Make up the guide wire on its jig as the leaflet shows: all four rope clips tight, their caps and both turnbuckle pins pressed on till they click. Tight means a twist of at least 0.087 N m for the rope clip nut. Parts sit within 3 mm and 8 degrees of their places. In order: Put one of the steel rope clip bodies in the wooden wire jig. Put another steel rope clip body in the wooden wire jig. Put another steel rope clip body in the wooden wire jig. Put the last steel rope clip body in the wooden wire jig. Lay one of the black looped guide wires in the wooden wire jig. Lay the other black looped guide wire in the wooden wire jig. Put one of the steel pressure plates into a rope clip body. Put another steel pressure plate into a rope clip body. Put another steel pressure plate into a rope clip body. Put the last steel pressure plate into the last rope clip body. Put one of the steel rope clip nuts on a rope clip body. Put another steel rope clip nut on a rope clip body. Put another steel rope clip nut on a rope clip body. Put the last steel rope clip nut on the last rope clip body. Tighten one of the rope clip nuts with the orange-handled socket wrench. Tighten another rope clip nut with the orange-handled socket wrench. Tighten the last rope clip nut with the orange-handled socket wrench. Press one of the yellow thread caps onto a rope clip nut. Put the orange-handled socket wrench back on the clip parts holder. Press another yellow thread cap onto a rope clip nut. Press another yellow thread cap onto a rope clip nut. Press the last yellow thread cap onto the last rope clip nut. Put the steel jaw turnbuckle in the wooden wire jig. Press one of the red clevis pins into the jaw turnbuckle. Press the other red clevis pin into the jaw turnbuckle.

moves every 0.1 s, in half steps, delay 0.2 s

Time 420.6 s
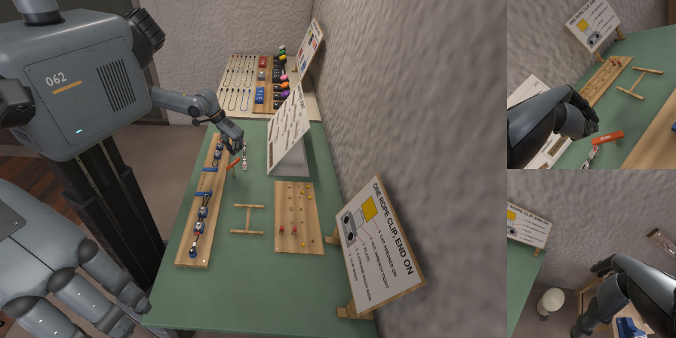C543 R458567273500600500588500452096t517487622i529606623m506607625r482607621e382589272 L482657443501600500407501536000t517458624i524446625m506449624r487460562e374591469

L502530511498528499500i501487500m500486500r500500503e545464576
L504538512498534499500e556466571
L504538512499534502500e560470565
L503532509500524500500e551478546
L501524506500514500500e533488527
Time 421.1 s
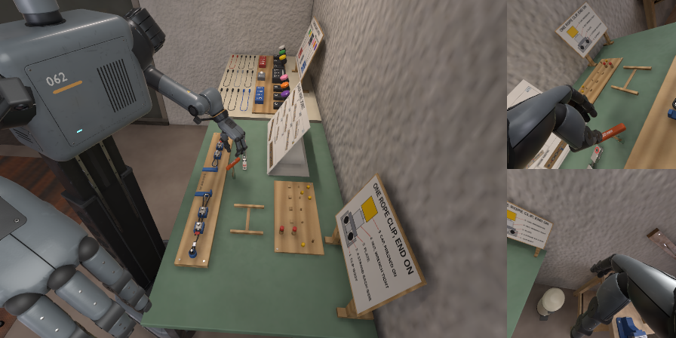C543 R458566274500600500588500452096t517487622i529606623m506607625r482607621e382589272 L482662445501600500415501553028t517475624i526431625m506431625r487460567e383582487

L499512502
hold
hold
hold
hold
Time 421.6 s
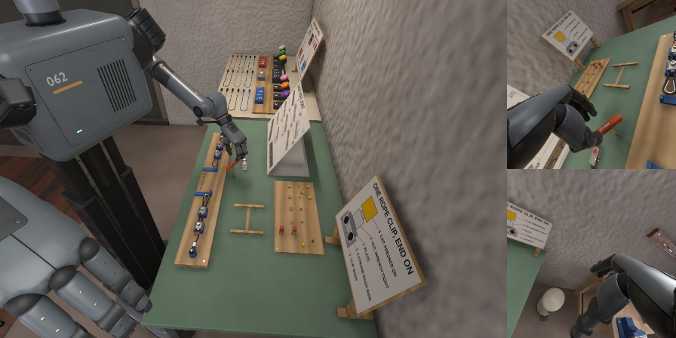C543 R458566274500600500588500452096t517487622i529606623m506607625r482607621e382589272 L482667447501600500422501563030t517476624i526430625m506430624r487460567e391579494

hold
L499508497500498500500
L494518494500494500500
L493520493500492500500
L493520493500492500500
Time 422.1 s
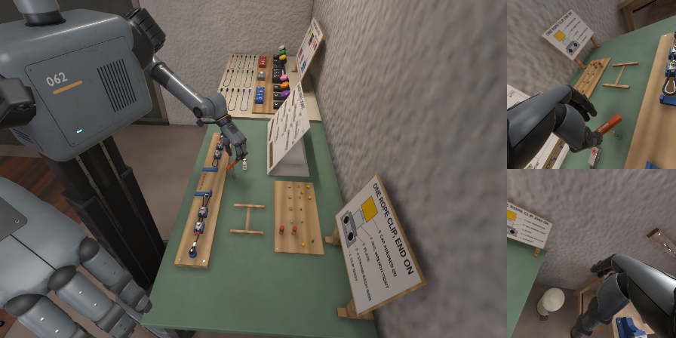C543 R458566274500600500588500452096t517487622i529606623m506607625r482607621e382589272 L482669446501600500421501561030t517476624i526430625m506430624r487460567e390581492

L496522495
L499522497
L500522500
L500518500
L500514500
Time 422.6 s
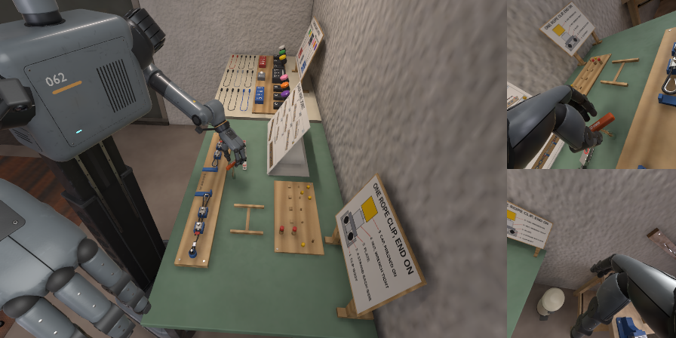C543 R458566273500600500588500452096t517487622i529606623m506607625r482607621e382589272 L481674445501600500419501558030t517476624i526430625m506430624r487460567e388585488

L500510500
hold
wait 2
Lt500494500i499506500m500505500
hold
Li499506500m500505500
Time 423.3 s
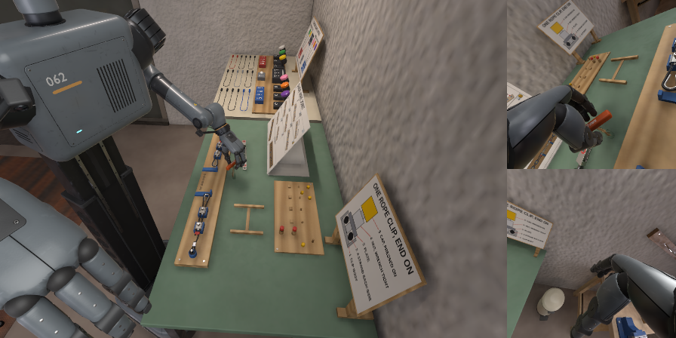C543 R458566274500600500588500452096t517487622i529606623m506607625r482607621e382589272 L481677445501600500419501558030t517476624i526430625m506430624r487460567e389587487

Lt500496500i499507500m500505500
Lt500496500i499506500m500505500
Lt500496500i499507499m500505500
Lt500498500i499507499m500505500
Lt500501500i500502499m500505500
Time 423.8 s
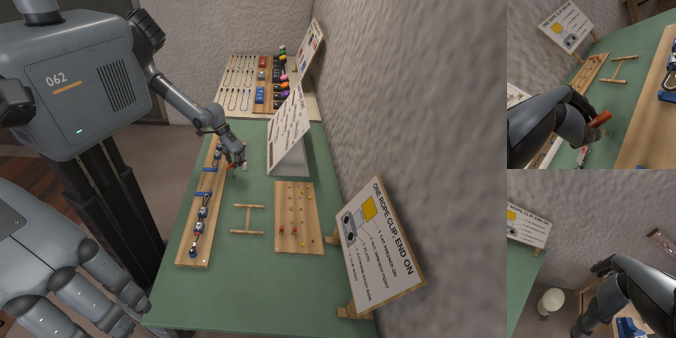C543 R458566274500600500588500452096t517487622i529606623m506607625r482607621e382589272 L481677445501600500419501558013t517469624i525440625m506439625r487460567e389587487

Lt500498499i500502499m500500499
Lt501489497i500504498m500502498r500500499
Lt502481494i499508497m500505497r500500497
Lt503478493i499510497m500508497
Li499511496m500509496r500500497
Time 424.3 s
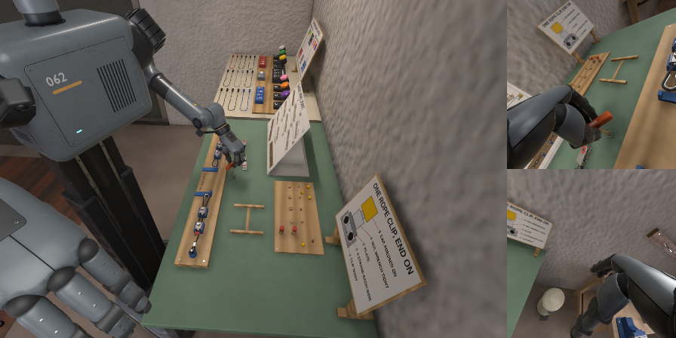C543 R458566274500600500588500452096t517487622i529606623m506607625r482607621e382589272 L481677445501600500419501558010t516468623i524442625m506441624r487460566e389587487

Lt503481494r500500497
Lr500500497
Lr500500497
hold
Lr500499497e511490512
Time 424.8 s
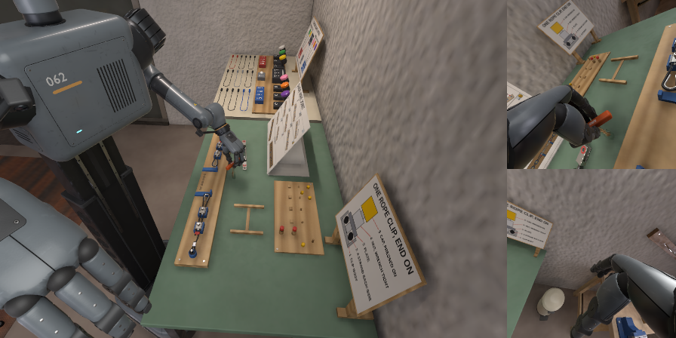C543 R458566274500600500588500452096t517487622i529606623m506607625r482607621e382589272 L481677445501600500419501558009t516467623i524442625m506441624r487460562e389587487

Le530474535
Le543464546
L502500501r500499499e546464543
Le545466537
Le542470531
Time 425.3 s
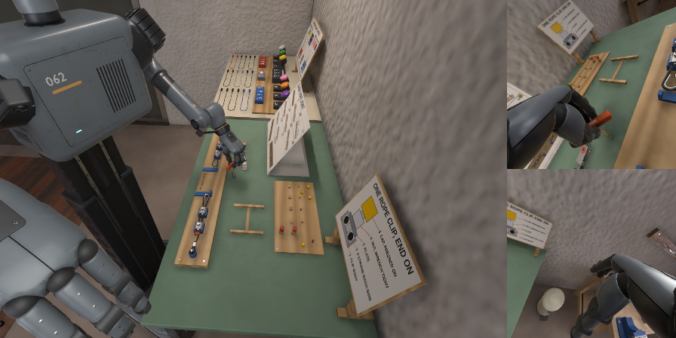C543 R458566274500600500588500452096t517487622i529606623m506607625r482607621e382589272 L481677445500600500419500558009t516467623i524442625m506441624r487459558e397581496

Le538474526
Le537478520
Le534478518
Le533480515
Le534482514
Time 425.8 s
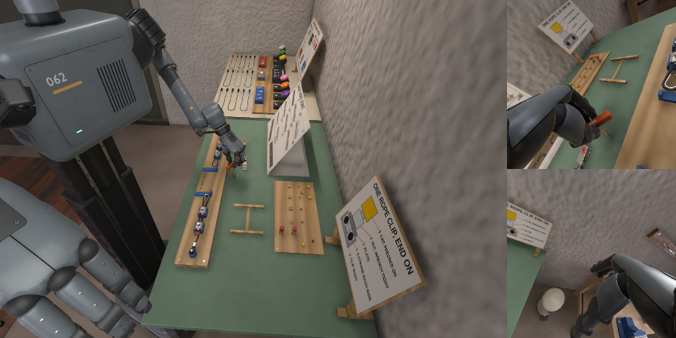C543 R458566274500600500588500452096t517487622i529606623m506607625r482607621e382589272 L481677445500600500419500559009t516467623i524442625m506441624r487458557e407574502

L502498501e533482512
L501498498498500499500e531482511
Le530484509
L500494500e526482508
L502484501e519476508
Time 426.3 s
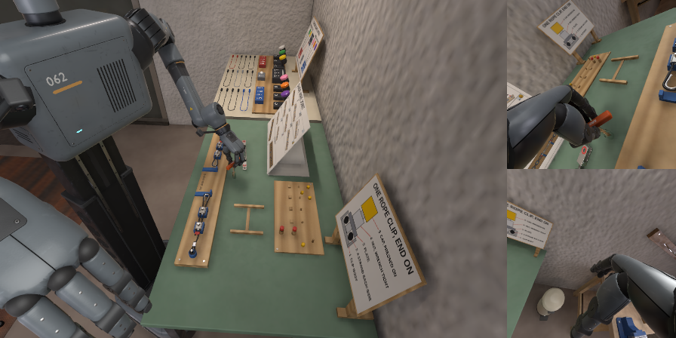C543 R458566274500600500588500452096t517487622i529606623m506607625r482607621e382589272 L481677445501600500419501559009t516467623i524442625m506441624r487458557e416569505

L499470497e513466509
L497456491500498500500e510462507
L490456476500492500500e510464507
L478466454500482500500
L469476438500472500500
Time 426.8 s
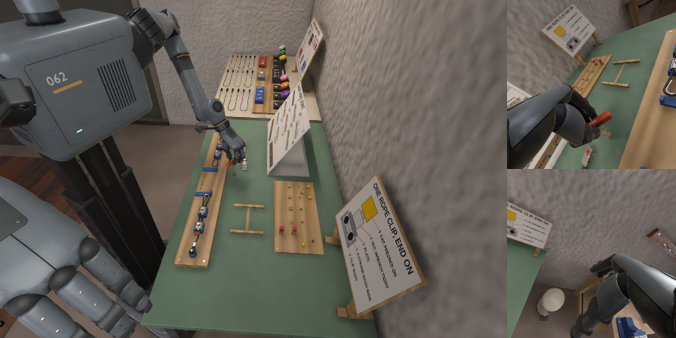C543 R458566274500600500588500452096t517487622i529606623m506607625r482607621e382589272 L481670444501600499418501557009t516467623i524442625m506441624r487458557e419561507

L466482429500466500500
L464484428500464500500
L464486428500464500500
L464486428500466500500e460588466
L463486427500466500500e456594451
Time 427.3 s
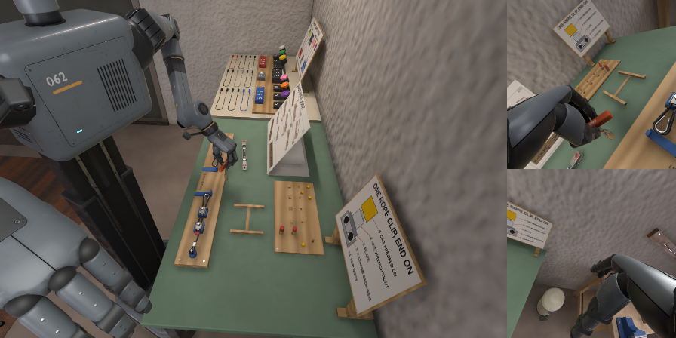C543 R459566274500600500588500452096t517487622i529606623m506607625r482607621e382589272 L473664428501600499406501535009t516467623i524442625m506441624r487458557e417568506

L463488429500466500500e451594438
L463488427500464500500e448594424
L463490429500466500500e452586417
L467492434499470502500e460570417
L473494440499474502500e468556423
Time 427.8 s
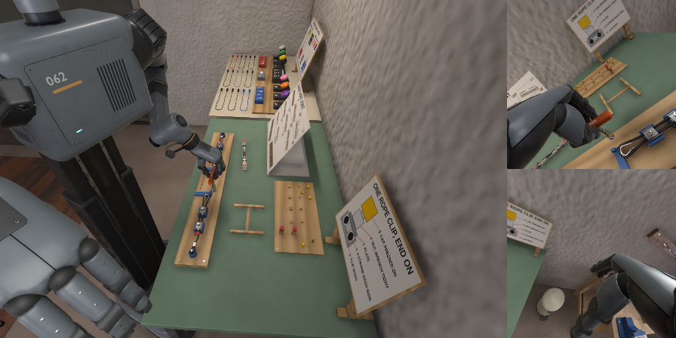C543 R458566274500600500588500452096t517487622i529606623m506607625r482607621e382589272 L463661409501600500400501502009t516467623i524442625m506441624r487458557e404593491

L478496451499480502500
L483502462499486502500
L488508475500490500500
L495508487
L498504496
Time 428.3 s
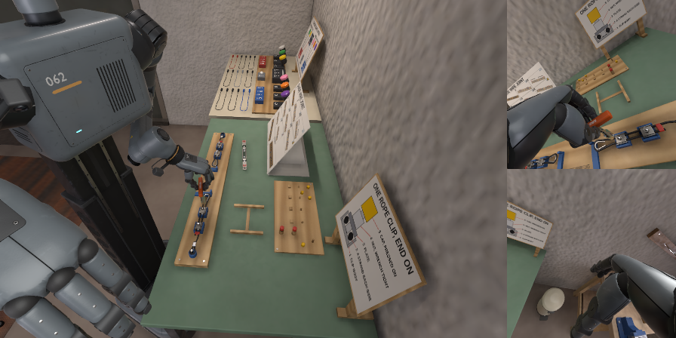C543 R458567273500600500588500452096t517487622i529606623m506607625r482607621e382589272 L456659394501600499402500480009t516467623i524442625m506441624r487458557e396607473

L498502499499500502500
L500500500
hold
hold
hold
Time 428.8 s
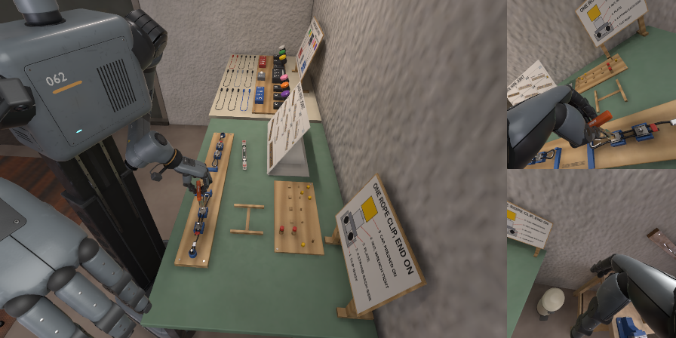C543 R458566274500600500588500452096t517487622i529606623m506607625r482607621e382589272 L455661392500600499402500478009t516467623i524442625m506441624r487458557e395608470

hold
L500502500
L503504499500504500500
L503506499500506500500
L503508499
L502508501
L500506500
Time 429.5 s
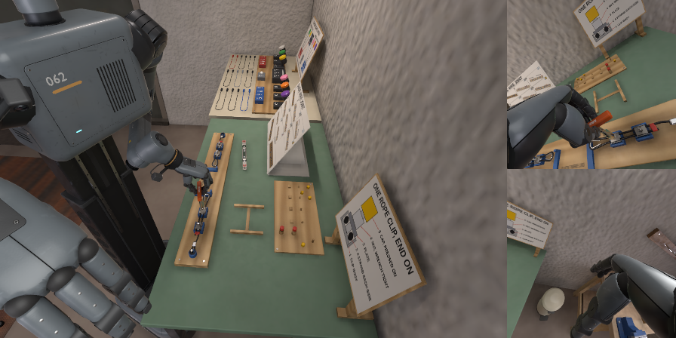C543 R458566274500600500588500452096t517487622i529606623m506607625r482607621e382589272 L456662392500600499402500481009t516467623i524442625m506441624r487458557e396609471

hold
L500502500
L500502500
L500502500
L500502500
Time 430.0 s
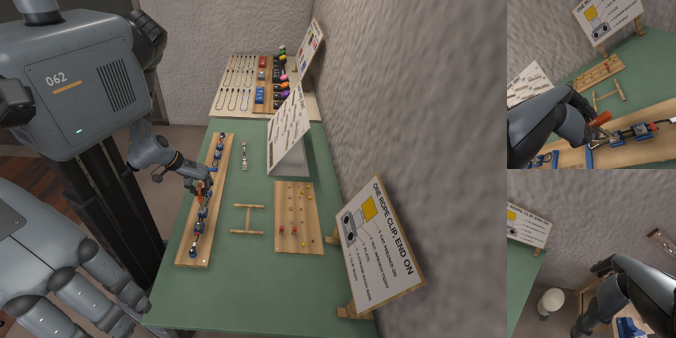C543 R458566274500600500588500452096t517487622i529606623m506607625r482607621e382589272 L456663392500600499402500481009t516467623i524442625m506441624r487458557e396609471

hold
L499504502
L499508502
L500500500
hold
L500500500
hold
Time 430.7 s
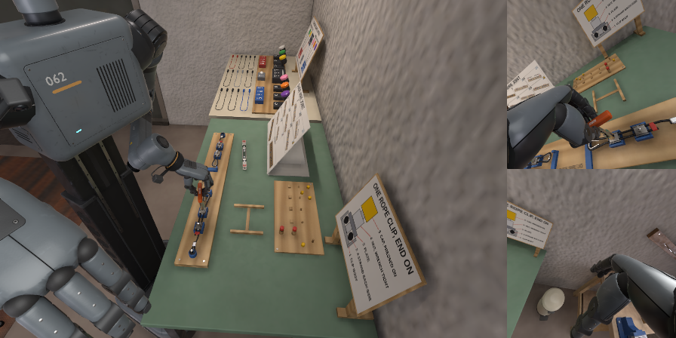C543 R458566274500600500588500452096t517487622i529606623m506607625r482607621e382589272 L456663392500600499402500481009t516467623i524442625m506442624r487458557e396609470

hold
hold
hold
L500500500500512500500
L500502500500528500500i499512495m500507497r500499499
L502502501500536500500
